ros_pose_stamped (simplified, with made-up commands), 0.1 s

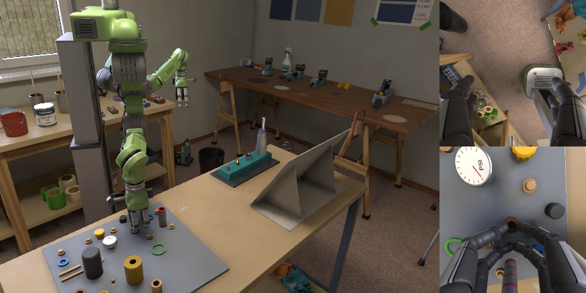R 66 -482 30, 0 0 -100, -19 98 0, 14, tips 18 -15 146, 18 15 146, -18 6 143, -18 -6 143. L 345 401 167, 0 0 -100, 0 -100 0, 126, tips 18 74 147, 18 -74 147, -18 -74 147, -18 74 147. Base. Camera 97 -1373 751, 24 87 -44, 97 -25 2
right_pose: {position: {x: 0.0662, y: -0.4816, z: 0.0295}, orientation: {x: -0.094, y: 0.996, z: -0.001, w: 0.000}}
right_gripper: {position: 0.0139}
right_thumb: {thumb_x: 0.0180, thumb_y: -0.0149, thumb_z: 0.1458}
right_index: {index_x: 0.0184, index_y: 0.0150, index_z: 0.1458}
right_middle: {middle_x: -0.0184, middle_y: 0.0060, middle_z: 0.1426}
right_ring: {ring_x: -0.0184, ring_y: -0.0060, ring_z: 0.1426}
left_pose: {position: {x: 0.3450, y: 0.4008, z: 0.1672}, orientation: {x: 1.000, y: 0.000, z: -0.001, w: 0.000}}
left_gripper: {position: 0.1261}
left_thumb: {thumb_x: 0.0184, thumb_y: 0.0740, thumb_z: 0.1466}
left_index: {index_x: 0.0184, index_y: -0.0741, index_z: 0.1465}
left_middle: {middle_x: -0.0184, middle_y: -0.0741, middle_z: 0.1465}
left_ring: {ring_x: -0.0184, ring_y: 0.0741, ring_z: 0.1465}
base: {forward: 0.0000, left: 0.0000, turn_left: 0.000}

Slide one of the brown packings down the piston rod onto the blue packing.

right_pose: {position: {x: 0.0682, y: -0.4849, z: 0.0573}, orientation: {x: -0.095, y: 0.996, z: -0.001, w: 0.001}}
right_gripper: {position: 0.0000}
right_thumb: {thumb_x: 0.0189, thumb_y: -0.0020, thumb_z: 0.1408}
right_index: {index_x: 0.0184, index_y: -0.0030, index_z: 0.1376}
right_middle: {middle_x: -0.0184, middle_y: -0.0030, middle_z: 0.1386}
right_ring: {ring_x: -0.0184, ring_y: 0.0028, ring_z: 0.1387}
left_pose: {position: {x: 0.3449, y: 0.4007, z: 0.1675}, orientation: {x: 1.000, y: 0.000, z: 0.000, w: 0.000}}
base: {forward: 0.0000, left: 0.0002, turn_left: 0.000}
